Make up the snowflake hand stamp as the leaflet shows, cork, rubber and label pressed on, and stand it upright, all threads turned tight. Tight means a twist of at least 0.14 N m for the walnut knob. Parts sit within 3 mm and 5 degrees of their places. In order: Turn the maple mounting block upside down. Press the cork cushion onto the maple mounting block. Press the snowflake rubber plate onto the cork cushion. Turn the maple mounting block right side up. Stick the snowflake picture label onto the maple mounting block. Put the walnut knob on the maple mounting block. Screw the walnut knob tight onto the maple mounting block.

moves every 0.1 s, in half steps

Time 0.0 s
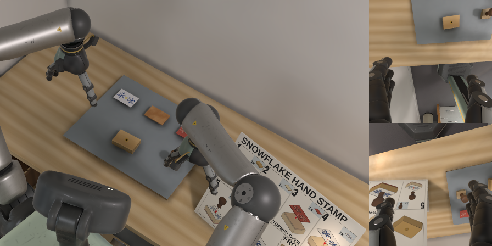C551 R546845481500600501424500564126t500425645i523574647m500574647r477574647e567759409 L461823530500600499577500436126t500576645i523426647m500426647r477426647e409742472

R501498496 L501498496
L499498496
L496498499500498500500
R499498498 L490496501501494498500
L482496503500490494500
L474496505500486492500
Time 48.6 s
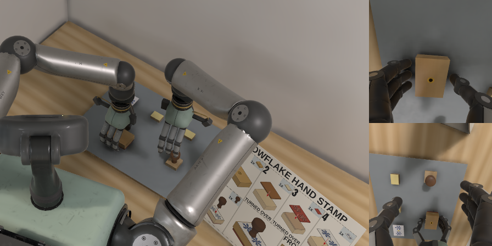C551 R536862525500600500464500407107t500437646i523562648m500562648r477572645e567763461 L493893542500600500553500585067t500544645i523458647m500458647r477459647e426792526

Rt500488499i500510499m500511499r500528486
Rt500492499i500508499m500507499r500518489
Rt500494499r500510492
Ri500502500r500505496
hold
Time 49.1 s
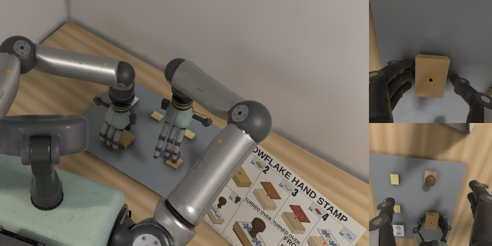C551 R536862525500600500464500407126t500425645i523574646m500574647r477601630e567763461 L493893542500600500553500585067t500544645i523458647m500458647r477459647e426792526

Rt500504500i500496500m500496500 L498492498
R498500498t500508500i500492500m500493500 L498480500500498500500
R498504498t500510500i500490500m500491500 L497470508498490500500
R498506498t500510500i500490500m500490500 L498464522494478497500
R498508498t500509500i500490500m500490500 L496468540488460497500t500496500i500503500m500503500r500504500e502496498
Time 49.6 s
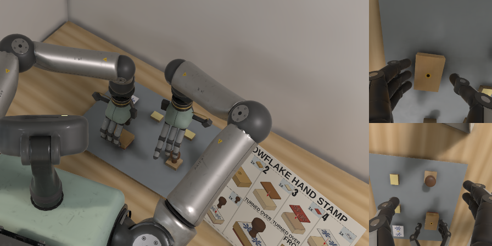C551 R536862525500600500464500407111t500435646i523563647m500564647r477603629e567764461 L493887545501600498546501589067t500544645i523458647m500458647r477459647e425790526

R498508500t500507499i500490499m500489499 L492480559482440496500t500493500i500507500m500507500r500507500e512502497
R498508500t500506499i500489500m500489500 L492488576481428494500t500490500i500510500m500510500r500510500e518518500
R500506500t500506499i500489500m500489500 L492492580479424494500t500489500i500511500m500511500r500511500e524532501
R498506498t500507499i500489500m500489500 L490496579479422494500t500488500i500512500m500512500r500511500e539536496
Rt500508500i500489500m500489500 L492494580479422494500t500488500i500512500m500512500r500512500e549538493
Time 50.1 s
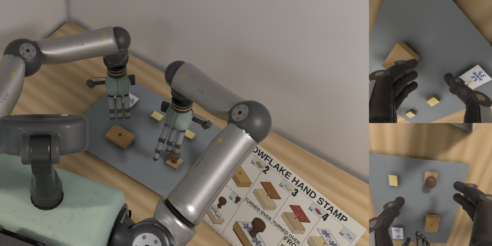C551 R536865525500600500463500407084t500445645i523546647m500547647r477603629e567765462 L491885564511598482483519597043t500532645i523471647m500471647r477471647e430795525

R498500498t500509500i500489500m500489500 L492496578481422494500t500488500i500511500m500511500r500511500e560544486
Rt500509500i500488500m500489500 L490494579481422494500t500494498i500503499m500503499r500503499e570560483
Rt500510500i500495500m500495500 L492496574483426494500t500499500i500501500m500501500r500501500e556568484
Rt500510500i500495500m500495500 L495498562486438495500t500498500i500503500m500502500r500502500e519556492
Rt500509500 L491504543488456495500t500497500i500502500m500502500r500502500e493538505
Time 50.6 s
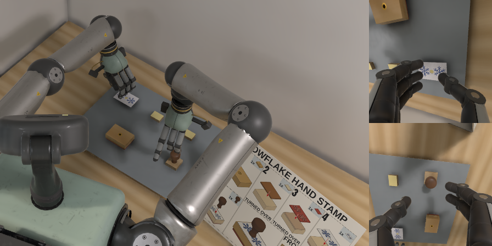C551 R536865525500600500464500407060t500457645i523534647m500534647r477603629e567765462 L490884585529593479428536560026t500523644i523479647m500479647r477480647e442808522

Rt500510500m500497500 L492508523492474497500t500488496i500506498m500506498r500506498e487524505
Rt500505499i500495499m500495499r500499501 L495508510498486498500t500499500i500501500m500502500r500501500
Rt500501500i500499500m500499500r500499500 Lt500498500i500502500m500502500r500501500
Rt500502500r500499500 Lt500495498i500504499m500504499r500504499
Rt500502500r500501499 Lt500502502i500499501m500499501r500499501
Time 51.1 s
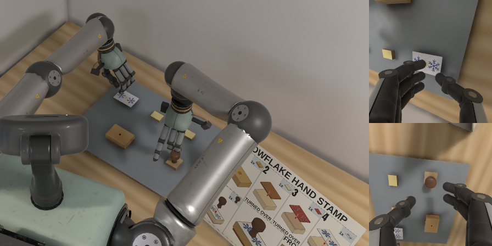C551 R536865525500600500464500407049t500464645i523530646m500531647r477601630e567765462 L490886589533592479422539549015t500517643i523484646m500484646r477483646e441811523

Ri500501500 Lt500503502i500498501m500498501
Lr500498501
Rt500501500 Lr500499500
L495498493
Lt500501500
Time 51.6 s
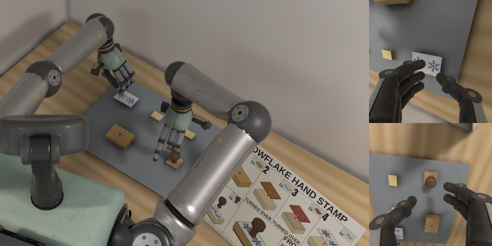C551 R536865525500600500464500407047t500466645i523531647m500531647r477603629e567765462 L489886589533592479422539549019t500519645i523482647m500482647r477482647e440810523

L497498494
hold
hold
L495506493
L493516493e489504505
L491528493e483506506
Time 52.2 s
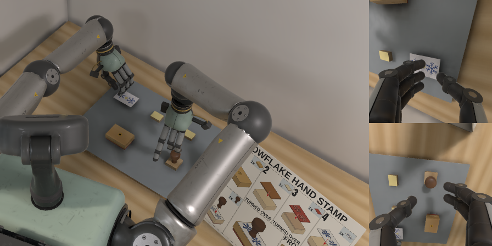C551 R536865525500600500464500407047t500466645i523531647m500531647r477603629e567765462 L489889588533592480422539549020t500520645i523482647m500482647r477482647e439810523

L492530495e489514505
L495526493e498520500
L497516494
L501506494
L505504490
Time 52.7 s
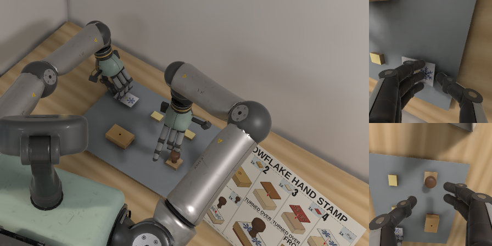C551 R536865525500600500464500407047t500466645i523531647m500531647r477603629e567765462 L488893588533592480422539549019t500519645i523482647m500482647r477482647e438812524

R500500498 L507498489
L507492489t500499500i500502500m500502500r500502500
L507486489t500496500i500505500m500505500r500505500
L507484489t500499500i500505500m500505500
L507488487t500499500i500505500m500505500r500505500
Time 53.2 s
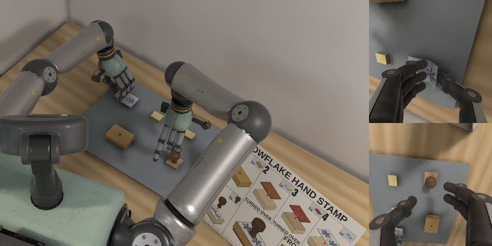C551 R536865525500600500464500407047t500466645i523531647m500531647r477603629e568765462 L491891587533592480422539549014t500519645i523486647m500486647r477486647e438810524

L503492490t500501500i500505500m500506500r500505500
L501496494i500505500m500506500r500505500
Li500506500m500506500r500505500
Li500506500m500505500r500505500
Lt500499500i500502500m500501500r500502500
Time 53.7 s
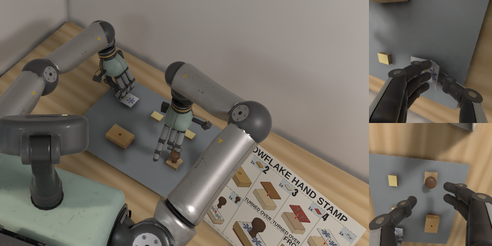C551 R536865525500600500464500407047t500466645i523531647m500531647r477603629e568765462 L491891586533592480422539549007t500520645i523494647m500494647r477493647e438810524

Lt500495499i500502499m500502499r500501499
L496496496t500490497i500503498m500504498r500503498
L496490496t500487495i500505497m500506497r500505497
L497480494r500505498
L497464494i500503499m500505498
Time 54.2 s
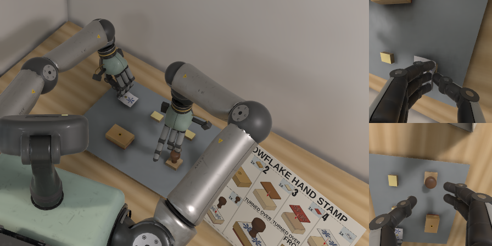C551 R536865525500600500464500407047t500466645i523531647m500531647r477603629e568765462 L491888586533592480422539549000t500511643i523498644m500496646r477498644e438808524

L495450485498500498500t500494498m500506498
L495446467493498491500
L494454445490500485500i500501500
L492470427486502478500m500507497r500501500
L491482417483502474500i500501500
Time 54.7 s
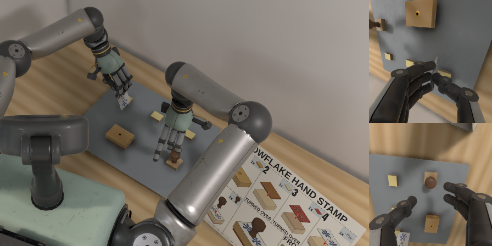C551 R536865525500600500464500407047t500466645i523531647m500531647r477603629e568765462 L491877574544585473428552545000t500511643i523500644m500496646r477499644e420799528

L490488402479500470500
L492490385476500465500t500494498i500501500m500508497
L494492387477502465500r500501500e376566491
L495500399479502468500i500501500
L498506425484502476500
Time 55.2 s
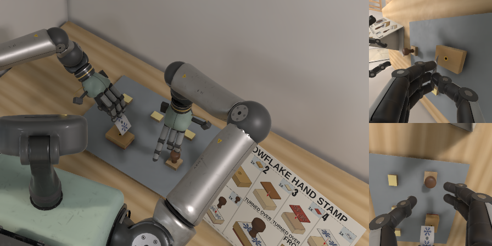C551 R536865525500600500464500407047t500466645i523531647m500531647r477603629e568765462 L489874547566563459446577534000t500510643i523500645m500496646r477500644e385813528

L498510458489500487500i500502500m500509497r500501500
L502508480495500493500
Lm500509496r500501500
Lt500493497i500501499
Lr500501500
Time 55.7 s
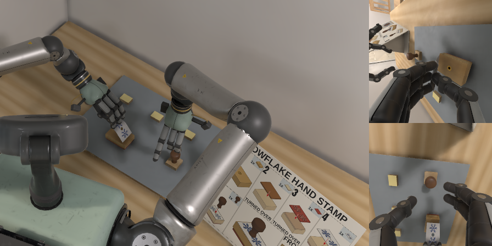C551 R536865525500600500464500407047t500466645i523531647m500531647r477603629e567765462 L490875544568559458450581532000t500511643i523502644m500497647r477501644e380818526

L498500496498500500500m500509496
Lr500501500
hold
L504502498500500498500
L506506497
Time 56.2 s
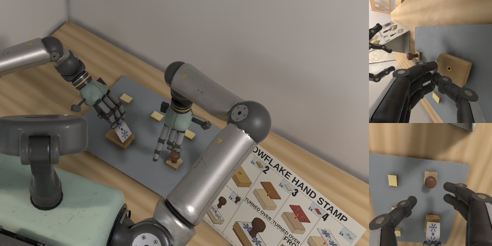C551 R536865525500600500464500407047t500466645i523531647m500531647r477603629e567765462 L490876544569558457451581531000t500511643i523502644m500497647r477501644e380818526

L506510497498502498500
L504512498498502498500
L502510498498500498500
L502506498502500502500
L500500498514500520500
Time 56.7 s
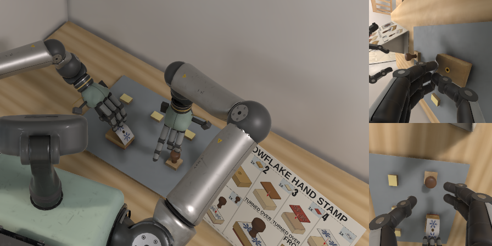C551 R536865525500600500464500407047t500466645i523531647m500531647r477603629e567765462 L491879544568559457450580532000t500511643i523502644m500497647r477501644e382820526

L500498496524500537500t500493498
L505498494531500548500m500510495
L507498493535500554500i500501500
L509498493536500556500r500501500
L511500491537500554500t500493497m500511495e610422502
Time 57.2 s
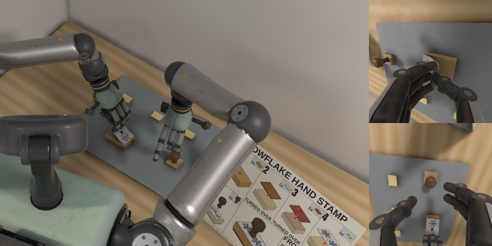C551 R536865525500600500464500407047t500466645i523531647m500531647r477603629e567765462 L492880543532592480422538550000t500510644i523502644m500497647r477501644e397804530

L511500491533500550500i500501500e618418490
L509498493528498543500e609426481
L504498496517498526500e568458485
hold
hold
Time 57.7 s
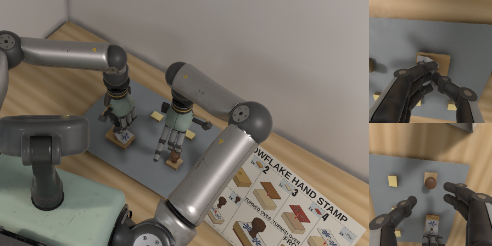C551 R536865525500600500464500407047t500466645i523531647m500531647r477603629e567765462 L493880543508600496416509553000t500510644i523503644m500497647r477502644e417790527

L496498498
hold
Le504496498
L500498498
L500500500e504490496
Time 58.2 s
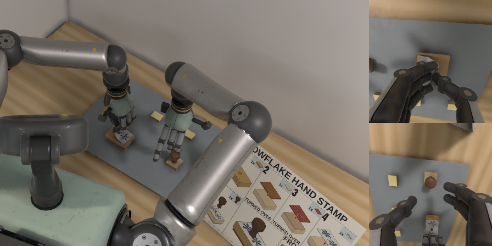C551 R536865525500600500464500407047t500466645i523531647m500531647r477603629e567765462 L493880543508600496416509553000t500510644i523503644m500497647r477502644e417789527

L498504500e504490496
L494508501e502496498
L492512501
L492514501
L494514501
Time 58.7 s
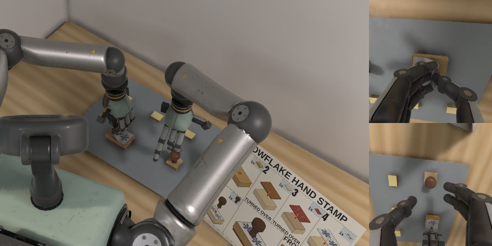C551 R536865525500600500464500407047t500466645i523531647m500531647r477603629e567765462 L491884543508600495416509553000t500510644i523503644m500497647r477502644e417788526

L496514502
L496510502
hold
hold
Lm500512494r500501499
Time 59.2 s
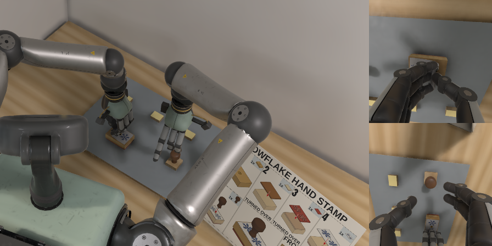C551 R536865525500600500464500407047t500466645i523531647m500531647r477603629e567765462 L491885544508600496416509553000t500510644i523503644m500497647r477502644e417789527

hold
hold
L500498500
hold
hold
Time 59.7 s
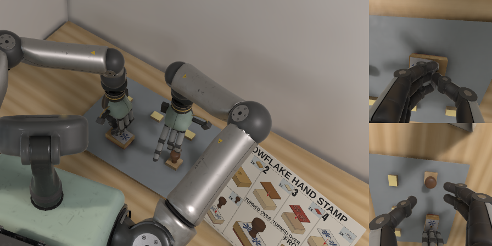C551 R536865525500600500464500407047t500466645i523531647m500531647r477603629e567765462 L491885544508600496416509553000t500510644i523503644m500497647r477503644e417789527

R498500498 L500500498
R498506498 L500504500t500488494i500504498m500515492r500503499
R498516498 L498508500t500484492i500506497m500517491r500505498
R498530500e506528517 L498506498t500484492m500518491
R496540502e512542521 L498504498t500488495i500502499m500514494r500502499
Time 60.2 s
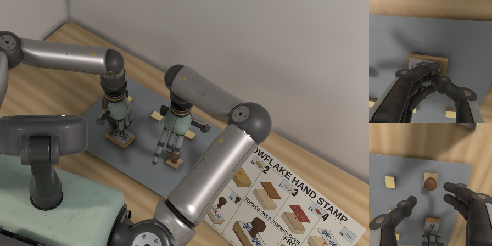C551 R536870525500600500464500407047t500466645i523531647m500531647r477603629e568768464 L491887544508600496416509553000t500509643i523507642m500496647r477506642e417790527

R496546502 Lt500497498i500499500m500505498r500499500
R498546500 Lt500501500i500497501m500500499r500497501
R498544498 Lt500502500i500496501m500500499r500497501
R498536498t500502500i500498500m500498500 L500500498502500502500t500502500m500500499r500497500
R498526498t500505500i500495500m500494500 L502500496510502517500t500502501i500497501m500499500r500497501
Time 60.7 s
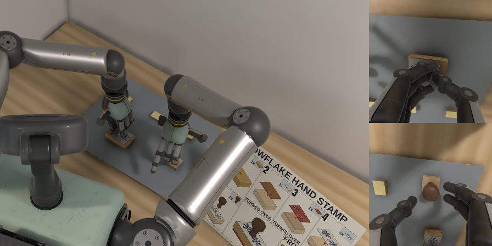C551 R535882525500600500463500407045t500467645i523531647m500530647r477603629e570776468 L491887544506600497416507554000t500510643i523504643m500495647r477503643e418790527

R500516500t500508500i500492500m500491500 L507502493519502532500t500504501i500496501m500497500r500496501e597478472
R502508498t500511500i500490500m500489500 L509504493519500530500t500510501i500489502m500491500r500489502e598476466
Rt500511500i500495500m500495500 L502506496514500522500t500514502i500485502m500489500r500485502e567486473
Rt500505500i500495500m500495500 L496508500509500513500t500515502i500485502r500486502
Ri500499500m500499500 L496510502i500492502m500497500r500492502
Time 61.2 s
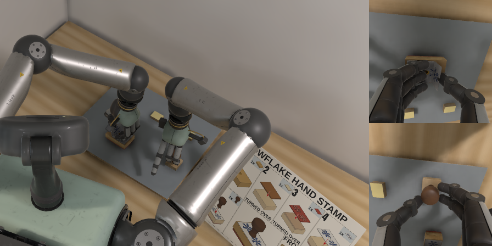C551 R536884525500600500463500407026t500478645i523521647m500521647r477603629e570778469 L492887544486599509417483554018t500521644i523489645m500486646r477489645e436785521

Rt500504498i500496499m500494498r500497502 L496508500t500511501i500493501m500496500r500493501
Rt500507497i500495498m500492497r500494505 Lt500512500i500490501m500491501r500491501
Rt500506498m500493498r500494505 L494506501t500514499i500485501m500485501r500486501
Rm500493498r500494505 L494506501502500502500t500517499i500478502m500480502r500479502
Rt500507498i500496499m500491497r500494505 Lt500518499i500477503m500476503r500478503
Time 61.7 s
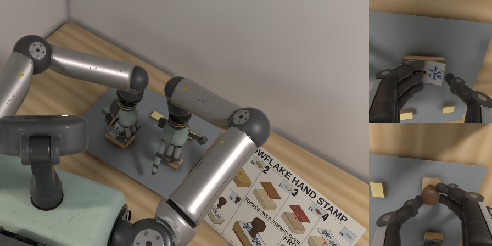C551 R535884525500600500463500407023t500479644i523517645m500520647r477596634e570778469 L491888544485598509417483554037t500535645i523482644m500480644r477481644e436785521

Rt500508497m500490497r500493505 Lt500505500i500477502m500478502r500478502
Rt500509497i500495499r500493504 Lt500495501i500480502m500481502r500481502
Ri500496499r500493504 Lt500491501i500483502
Rt500508498r500493504 Lt500492501i500486502
Rr500493504 Lt500494500m500489503
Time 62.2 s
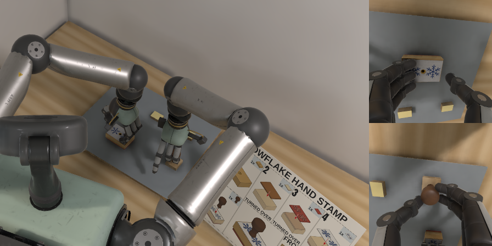C551 R535883525500600500464500407022t500479644i523517645m500520646r477585641e570778469 L491887545486599510417483554051t500535645i523467645m500466645r477467646e436785521

Ri500497499r500493504 Lt500496500i500489502m500491503
Rr500494503 Lm500492503r500492502
Li500491503m500492503r500494502
Rt500507498m500491498 Li500493503m500492503r500495502
L501516494m500493503r500496502
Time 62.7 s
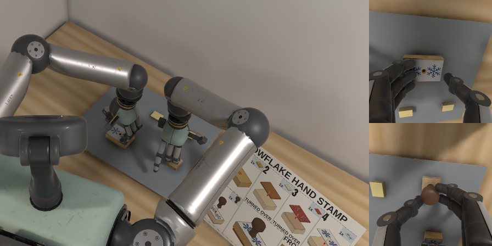C551 R535883525500600500463500407023t500479644i523517645m500520647r477579645e570778469 L491887544486599509417484554047t500532645i523466647m500468647r477465647e436785521

Ri500498500m500492498 Li500494502m500493502r500497502
Li500494502r500498502
Rt500506498r500499500 Li500495502m500493501r500498501
L496516498r500498501
Rt500505498 Lr500498501
Ri500498499m500493497 L492516499i500495501r500499500
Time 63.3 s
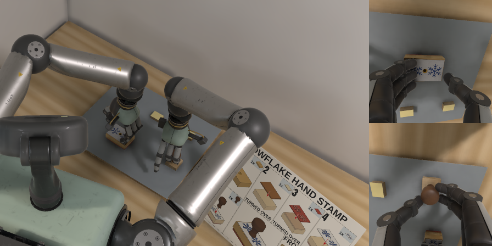C551 R535883525500600500463500407023t500479644i523517646m500520647r477577645e570778469 L492886544487599509417484554046t500532645i523468647m500468647r477467647e436784521

L490516501m500494501
Rm500493498 L488516503i500496501m500495500r500501500
Rt500506498 L488514503i500498501
Rt500507498i500497499m500492498 L485514505m500497500r500503500
L485514505i500501501m500499501r500504500
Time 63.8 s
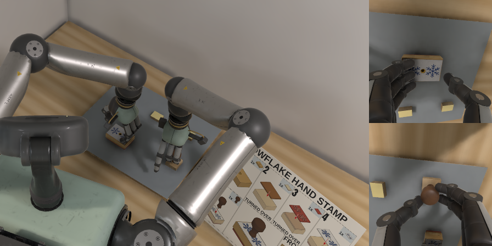C551 R536883525500600500463500407023t500479644i523517646m500520647r477577645e570778469 L491886545487599508417484554050t500532645i523464647m500464647r477467647e435784521

Rm500491497 Li500503501m500501501
Li500505500m500503500r500502499
Li500506500m500504500
Li500507500m500505500
Li500507500m500505500
Li500506500m500506500
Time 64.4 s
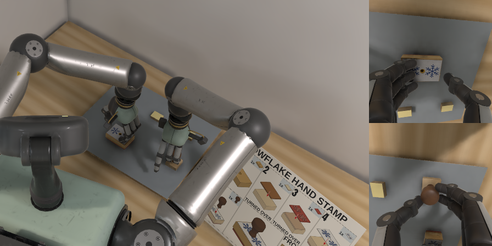C551 R536883525500600500463500407023t500479644i523517645m500519647r477577645e570778469 L491887545487599508417484554049t500532645i523469647m500466647r477470646e434784521

R496498502 Lm500506500
Li500503500m500506500
R496500502 Lm500506501
hold
Li500500501
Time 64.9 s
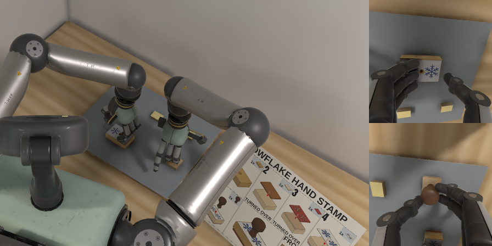C551 R535884526500600500463500407023t500479644i523517645m500519647r477577645e569778469 L490887545486599509417484554042t500532645i523473646m500472646r477470646e435785521

R498498500 Lr500500501
L490506501500500500500m500500501
L488496503498500498500i500498500m500499500
L492492499496500496500
L507492493495500491500m500498500
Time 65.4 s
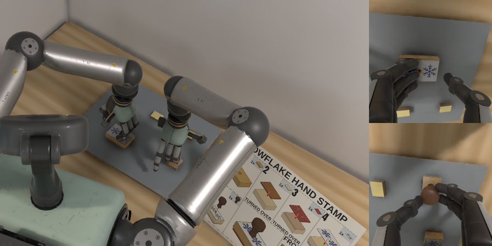C551 R535884526500600500463499407023t500479644i523517645m500519647r477577645e570778469 L490886545489599507417488554042t500532645i523471647m500472647r477470647e432784522

Rt500508498 L511500487495500491500i500499500m500498500
Rt500507498 L505510492
L500514498
L498514500
L498508500
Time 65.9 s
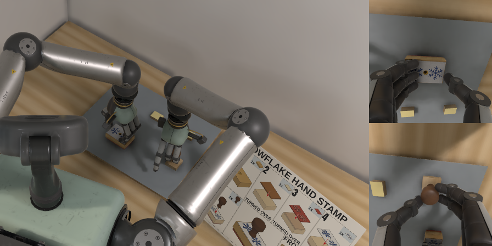C551 R535883526500600500463500407023t500479645i523517645m500519647r477577645e570778469 L491887544493600505417491554043t500532645i523472646m500472646r477471646e430786523

L498496500m500498500r500499500
Rt500506498m500492497 L479488512i500498501
Rm500492498 L448486531e461486506
L440494534e457490508
L464508518
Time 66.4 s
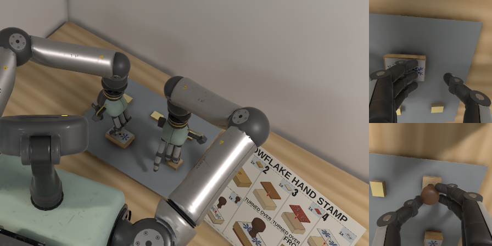C551 R535883526500600500463500407023t500479645i523517645m500520647r477577645e570778469 L482886550492600505416491554045t500532645i523470647m500470646r477470647e424783524

L487516505
L498516500
L498512500
hold
Lm500499501
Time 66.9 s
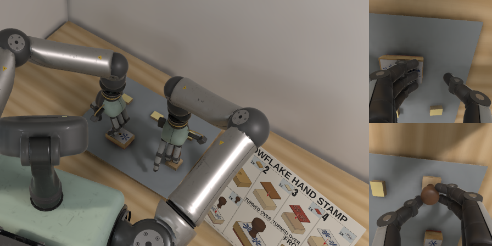C551 R535883526500600500463500407023t500479645i523517645m500519647r477577645e570778469 L482887550493600504417492555044t500532645i523471646m500471646r477471646e423785525

Lr500498501
hold
R500496500i500498500 L496502500i500498501
R498492500 L496484500
R498486500 L496474500502502500500t500503500i500494501m500495501r500494501
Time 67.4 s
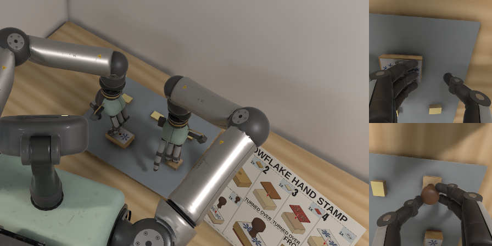C551 R535883526500600500463499407023t500479645i523517646m500520647r477577645e570778469 L482886550493600504417491555045t500532645i523469647m500469647r477470647e422784524

R498478498 L494470499502508496500t500506500i500492500m500493500r500492500
R494472499502494500500 L486472503501520490500t500510500i500491500m500491500r500491500
R484468502500484500500 L475470507502536484500t500509499i500492499m500492499r500492499
R467468509500468500500 L466470513502550478500t500507500
R452472517500452500500t500505499i500498499m500493498 L462472514503558474500e398486497
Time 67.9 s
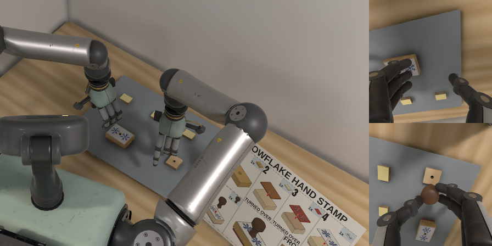C551 R531875527500600500480500402023t500479645i523517646m500519647r477577645e567773468 L477878553508599506437501578066t500542645i523458646m500459646r477459647e407779524

R439478522500438500500 L460476516503560472500t500502500i500499500r500499500e396494493
R429482525500424500500 L460476516503562472500m500499500e401504490
R423486526500416500500t500506498i500497499m500492497 L460478516503562472500e411510487
R419490528500410500500t500507498 L462476516503564472500e423512486
R420492530502408500500t500508498 L462476516503564472500e439514488
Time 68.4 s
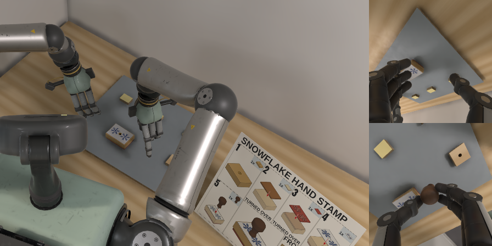C551 R513872534500600499545499411023t500479645i523517646m500519647r477577645e549768476 L468872557533594497485508599068t500544645i523458647m500458646r477458647e382779521

R423496528502412502500 L462476516503564470500e453520491
R431500525500420502500 L464478516501562472500e466524496
R441502524500430500500 L468478515503558474500
R456504519502444502500 L476482514502548478500
R471506511502462502500 L483486508502536484500e511512509
